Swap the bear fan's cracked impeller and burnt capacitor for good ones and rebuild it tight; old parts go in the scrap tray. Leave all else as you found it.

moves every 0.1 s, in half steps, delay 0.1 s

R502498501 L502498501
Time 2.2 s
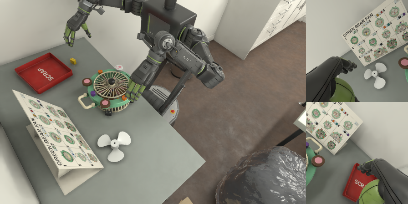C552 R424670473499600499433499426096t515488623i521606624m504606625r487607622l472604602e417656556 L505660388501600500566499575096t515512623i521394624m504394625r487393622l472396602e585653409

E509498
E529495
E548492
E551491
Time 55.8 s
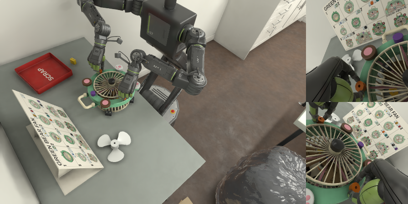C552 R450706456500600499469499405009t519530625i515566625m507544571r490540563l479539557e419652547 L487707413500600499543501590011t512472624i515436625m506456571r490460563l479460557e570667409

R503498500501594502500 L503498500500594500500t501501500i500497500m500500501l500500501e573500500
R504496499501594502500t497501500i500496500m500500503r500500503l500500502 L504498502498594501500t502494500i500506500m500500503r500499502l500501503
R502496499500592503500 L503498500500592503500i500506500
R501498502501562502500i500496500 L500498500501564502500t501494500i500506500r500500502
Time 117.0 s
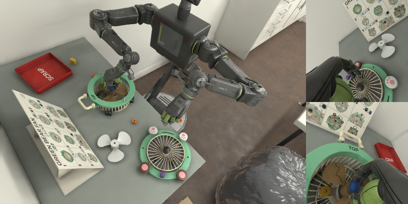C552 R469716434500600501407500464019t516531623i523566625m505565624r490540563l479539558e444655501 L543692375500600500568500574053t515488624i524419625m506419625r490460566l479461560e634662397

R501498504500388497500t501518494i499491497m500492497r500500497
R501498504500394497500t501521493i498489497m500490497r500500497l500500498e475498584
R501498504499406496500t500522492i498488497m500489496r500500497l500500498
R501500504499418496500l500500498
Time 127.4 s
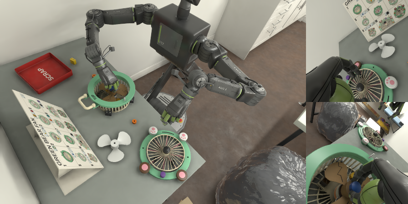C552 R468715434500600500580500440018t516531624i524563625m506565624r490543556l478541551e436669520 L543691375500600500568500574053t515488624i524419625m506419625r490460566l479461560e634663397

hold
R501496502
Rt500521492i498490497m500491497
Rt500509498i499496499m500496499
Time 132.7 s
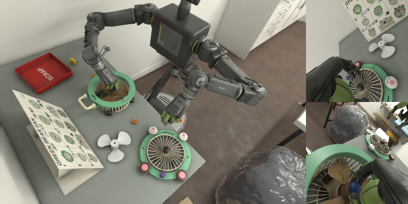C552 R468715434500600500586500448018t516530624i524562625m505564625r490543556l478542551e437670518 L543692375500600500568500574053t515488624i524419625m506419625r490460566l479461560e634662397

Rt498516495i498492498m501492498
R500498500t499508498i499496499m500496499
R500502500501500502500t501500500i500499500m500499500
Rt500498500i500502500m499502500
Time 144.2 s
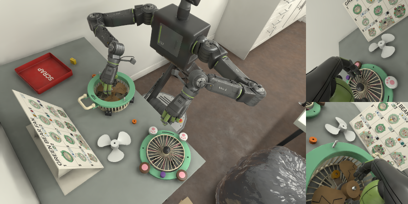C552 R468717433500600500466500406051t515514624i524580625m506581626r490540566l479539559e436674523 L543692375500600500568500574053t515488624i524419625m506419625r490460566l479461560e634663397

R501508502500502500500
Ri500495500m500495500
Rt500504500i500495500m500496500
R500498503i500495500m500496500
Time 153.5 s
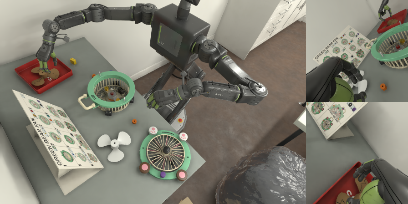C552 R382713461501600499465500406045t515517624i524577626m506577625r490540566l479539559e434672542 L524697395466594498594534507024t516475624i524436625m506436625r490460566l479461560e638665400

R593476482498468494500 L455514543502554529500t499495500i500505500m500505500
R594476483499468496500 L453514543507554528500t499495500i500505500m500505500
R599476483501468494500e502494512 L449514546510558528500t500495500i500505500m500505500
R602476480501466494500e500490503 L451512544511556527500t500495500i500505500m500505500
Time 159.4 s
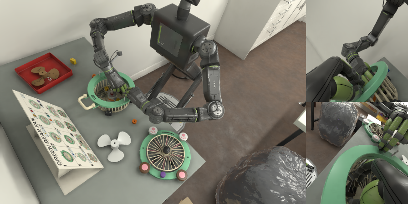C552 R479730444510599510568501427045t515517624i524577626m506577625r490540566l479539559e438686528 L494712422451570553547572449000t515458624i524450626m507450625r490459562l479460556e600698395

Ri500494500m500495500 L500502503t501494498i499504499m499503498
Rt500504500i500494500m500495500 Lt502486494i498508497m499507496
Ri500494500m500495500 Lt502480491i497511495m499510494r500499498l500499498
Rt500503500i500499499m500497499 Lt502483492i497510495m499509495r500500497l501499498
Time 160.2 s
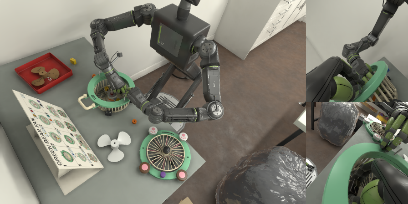C552 R479731444510599510568500427030t515525624i524570625m506570625r490540566l479539559e438687528 L494713422451570553547572449000t515457623i524449626m505450625r490458558l479459553e600699395

Rt502523493r500500497 Lr499500501l500500501
Rt502524493m499487496r500500497l501501497 Lt500499500m500501500r500500502l500500502
hold
R500496503r500500497l500500498 Lr500500502l501501501
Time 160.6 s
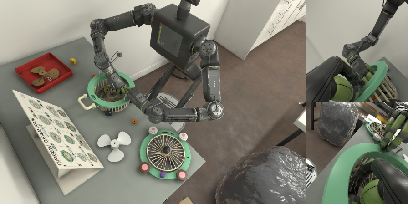C552 R479731444510599510568500427028t515525624i524568626m506569625r490540562l479539555e438687528 L494713422451570553547572449000t515457623i524450626m505450625r490458559l478459554e600699395

R500494503r500501497l500500498 Lt500498499m500502499r500500501
R500492503 Lt500499499m500501499
R500488503
R500484503m500487495r500501498l500501498 Lt500499500
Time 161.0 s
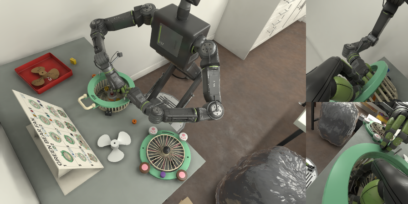C552 R479731444510599510568501427028t515525624i524568626m506569626r490541559l479540553e438687528 L494713422451570553547572449000t515457623i524449626m505450625r490458560l479460554e600699395

R500480500
R500482500
R501490502r500501499l500501499 Lt500497500i499502499m500502500
R501492502 Lt500498500
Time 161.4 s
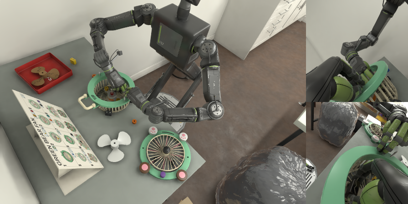C552 R479728444510599510568500427028t515525624i524568626m507568625r490541557l478541551e438685528 L494713422451570552547572449000t515457623i524449626m505450625r490458560l479460554e600699395

hold
hold
hold
R500484500 L501486502
R497470500 L501472502t500499499i500502499m500501499
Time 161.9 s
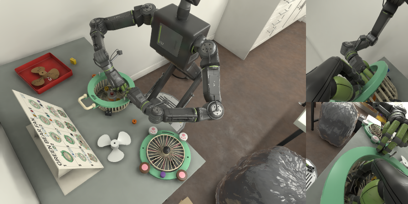C552 R479727444510599510568500427028t515525624i524568626m507568625r490542556l478541551e438685528 L494713422451570553547572449000t515457623i524449626m505450625r490458560l479460554e600699395

R496454498 L503458500500498500500t500506501i501495501m500493501r500501502l500500502e504476489
R495442497 L507450499499496498500t500520501i503481502m501482501r500500502l500501504
R495428494 L515452493495488497500t500528501i500474501m501471501r499499503l500501504
R492420493 L523460484492480493500t500523500i500478499m501477499r500500503
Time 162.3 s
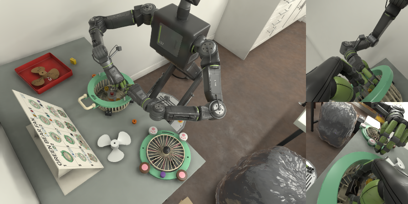C552 R478718443510599510568500427028t515525624i524568626m507568625r490542556l478541551e437681527 L495705422451570551549571449006t515464624i525443627m505443626r490459562l479460556e601694393

R486424498500504500500 L533472474491470489500i498487498r500500502l500500502
R475434504500510500500 L541482468490462485500
R460448514500520500500e490468529 L550486463489454480500m500499500r500501501
R445460524500530500500t503525492r499501499 L553486458488450479500
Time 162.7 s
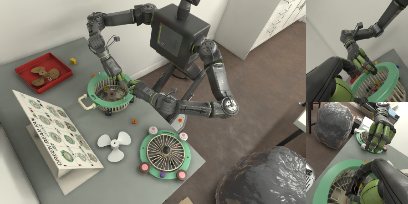C552 R474703443510599509565500424028t515525624i524568626m507568625r490542556l478541551e436674526 L501699415448577535564563457051t515486624i524420625m506420625r490458564l478461559e614685392

R431468532500538500500 L553486455488448476500r500501501
R422472537500542500500 L552486456493448475500
R413478539501546502500 L553486455496446473500r500500501
R406484542500552503500 L556486448498442471500
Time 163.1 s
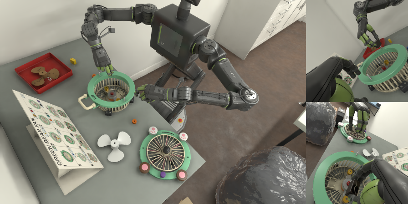C552 R460695449513599506543500410028t515525624i524568626m507568625r489543556l478541551e434670538 L513697405453588510586548482052t515487624i524420625m506420625r490460565l478461560e631670395

R403494545498554501500 L555484443500440472500
R403506545500554500500 L556484442503440472500
R403516545501554502500e510490561 L556486442508440471500
R404522543501552502500 L553488442510442474500
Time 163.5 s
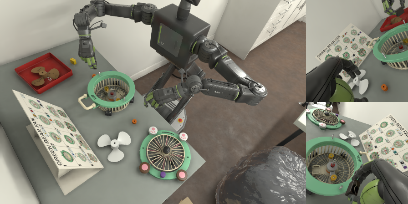C552 R439694457514599500505500400028t515525624i524568626m507568625r489543556l478541551e435668553 L526695392472596493593528522052t515487624i524420625m506420625r490459566l478461560e637664399

R406522542501552502500 L548488448511448476500
R407524544501552502500 L543490455512454480500
R407524544500552503500 L537492463510462484500
R407524544500552503500 L530492471510470487500
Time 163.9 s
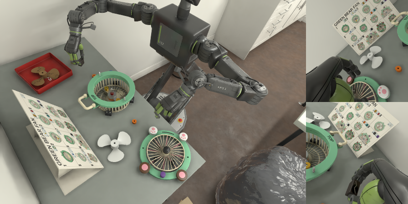C552 R418699466513599496465500406028t515525624i524568626m507568625r489543556l478541551e437667564 L538693381491599495580510559052t515487624i524420625m506420625r490459566l478461560e636663398

R407524544501552502500 L521494478507478489500
R406524542501554502500 L516496485505486493500e492494493
R407524541500554503500 L509496493502492496500e496494498
R408522542500552503500 Le499496498
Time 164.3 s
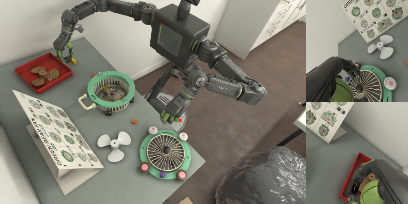C552 R397705475511599491431501427028t515525624i524568626m507568625r489543556l478541551e439668567 L543692375499600500569501573052t515487624i524420625m506420625r490459566l478461560e634662397

R408524542501552502500
R412522540501552502500
R418520535501546502500
R425518532500542503500
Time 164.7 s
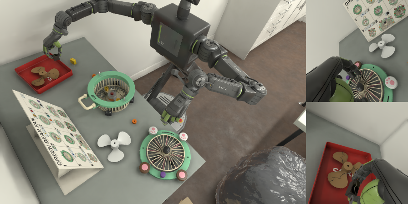C552 R376711484506599487409501459028t515525624i524568626m507568625r489543556l478541551e438669565 L543691375500600500568500574052t515487624i524420625m506420625r490459566l478461560e634661397

R442514526500536503500t504525492
R453510522501528502500
R466506515501520502500
R476504509501514502500
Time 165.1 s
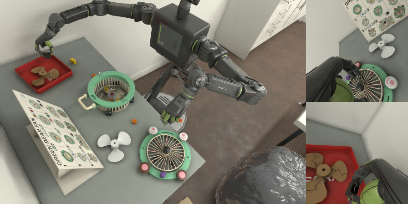C552 R362715491502599486401500485028t516525624i524568626m507568625r489543556l478541551e436671559 L543691375500600500568500574052t515487624i524420625m506420625r490459566l478461560e634661397

R489502506501508502500
R497498502
hold
R503496500
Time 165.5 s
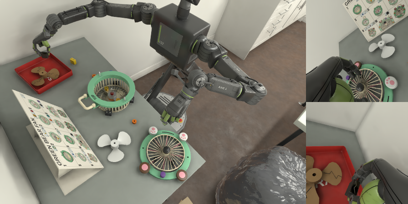C552 R358716492501599487400500492028t516525624i524568626m507568625r489543556l478541551e436671556 L543691375500600500568500574052t515487624i524420625m506420625r490459566l478461560e634661397

hold
R503502500
R504508499
R504516499e499500498
R503522500
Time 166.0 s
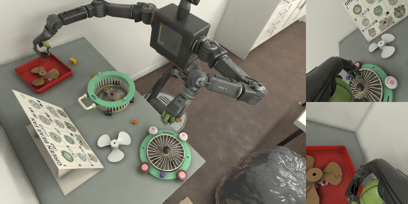C552 R358717492501599487400500492028t516525624i524568626m507568625r489543556l478541551e436671556 L543691375500600500568500574052t515487624i524420625m506420625r490459566l478461560e634661397

R501526502
R501532502
R501534502
R503536500
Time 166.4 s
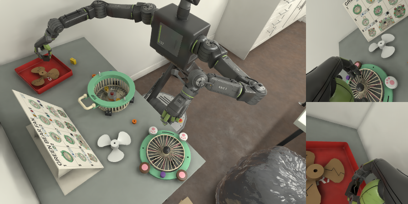C552 R358723492501599487400500492028t516525624i524568626m507568625r489543556l478541551e436673556 L543691375500600500568500574052t515487624i524420625m506420625r490459566l478461560e634661397

R503532500
R501526502
R501514502
Rt501522493i499488497m499490497
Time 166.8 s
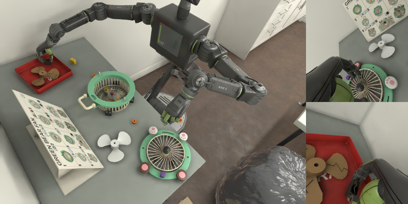C552 R358730492501599487400500492028t516525624i524568626m507568625r489543556l478541551e436676555 L543691375500600500568500574052t515487624i524420625m506420625r490459566l478461560e634661397

R503498500500502500500t500509498i499495499m500496499
Rt500499500i500501500m500501500
Rt501497500i500503500m500503500
R501496502t501496500i500505500m500504500
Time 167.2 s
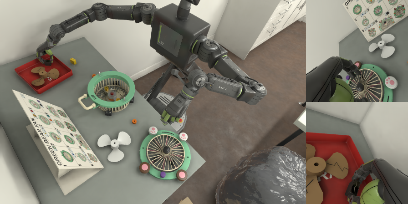C552 R358731491501599486400500493030t516523624i524569626m507569626r489543556l478541551e436676555 L543691375500600500568500574052t515487624i524420625m506420625r490459566l478461560e634661397

R501494502t500494500i500507500m500506500r500499504l500499503
R501490502t499496500i500505500
Rr500498507l501498506
Rt499500500l501499504
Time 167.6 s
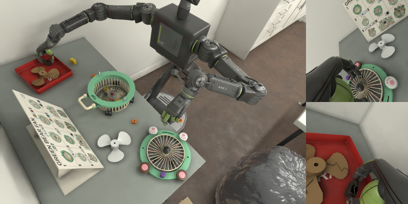C552 R358730492501599487400500493042t516518624i524576626m507575626r490542559l478540553e436676555 L543692375500600500568500574052t515487624i524420625m506420625r490459566l478461560e634661397

Rr500501503
Ri500499500r500500502l500500502
Rr500500502
Rl500500502
Rr500500501l501500501
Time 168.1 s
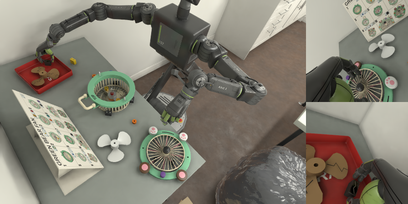C552 R358730492501599487400500493043t515518624i524575626m507576626r490541565l478539559e436676555 L543691375500600500568500574052t515487624i524420625m506420625r490459566l478461560e634661397

R504496499r500499501l501500501
hold
hold
hold
R501486502
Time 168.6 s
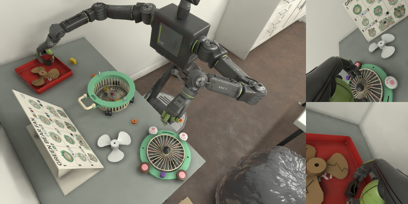C552 R359730491501599487400500493043t515518624i524575626m507576626r490540566l479539559e436675555 L543691375500600500568500574052t515487624i524420625m506420625r490459566l478461560e634661397

R501470502498498501500t500499500i500502500m500501500
R503456500498496501500
R506450501500494500500
R508456501500486500500
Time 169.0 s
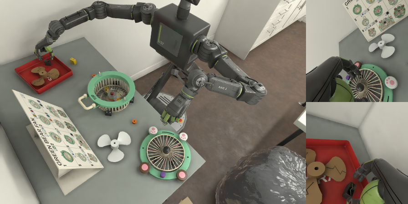C552 R359723491501599486400499491045t515517624i524577626m507577626r490540566l479539559e436674557 L543691375500600500568500574052t515487624i524420625m506420625r490459566l478461560e634661397

R512468503499476498500
R517484505499468498500
R521494507500460500500
R525498506500452500500
